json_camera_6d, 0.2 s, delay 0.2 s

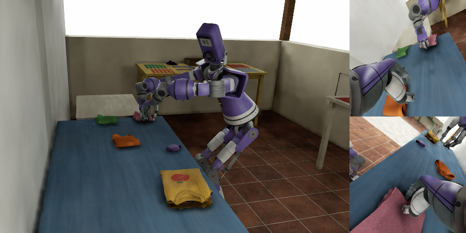R -212 13 2208, -9 87 48, 26 48 -84, 16, tips 15 33 124, 21 62 125, 4 64 124, -12 61 122. L -140 8 1856, -4 95 32, 74 25 -63, 36, tips 14 -21 124, 21 -72 125, 4 -72 126, -13 -73 121. Base. Camera 1560, 5 -94 -32
{"right": {"position": [-0.212, 0.013, 2.208], "rotation": [0.962, -0.045, 0.270, 0.257, 0.485, -0.836], "gripper": 0.016, "thumb": [0.015, 0.033, 0.124], "index": [0.021, 0.062, 0.125], "middle": [0.004, 0.064, 0.124], "ring": [-0.012, 0.061, 0.122]}, "left": {"position": [-0.140, 0.008, 1.856], "rotation": [0.676, -0.209, 0.707, 0.736, 0.249, -0.630], "gripper": 0.036, "thumb": [0.014, -0.021, 0.124], "index": [0.021, -0.072, 0.125], "middle": [0.004, -0.072, 0.126], "ring": [-0.013, -0.073, 0.121]}, "base": [0.000, 0.000, 0.000]}

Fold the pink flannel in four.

{"right": {"position": [-0.214, 0.015, 2.214], "rotation": [0.962, -0.050, 0.269, 0.259, 0.486, -0.835], "gripper": 0.000, "thumb": [0.018, 0.060, 0.113], "index": [0.021, 0.045, 0.119], "middle": [0.004, 0.056, 0.121], "ring": [-0.012, 0.058, 0.122]}, "left": {"position": [-0.141, 0.008, 1.856], "rotation": [0.676, -0.209, 0.707, 0.736, 0.249, -0.630], "gripper": 0.036, "thumb": [0.015, -0.021, 0.124], "index": [0.021, -0.072, 0.125], "middle": [0.004, -0.072, 0.125], "ring": [-0.013, -0.072, 0.121]}, "base": [0.000, 0.000, 0.000]}
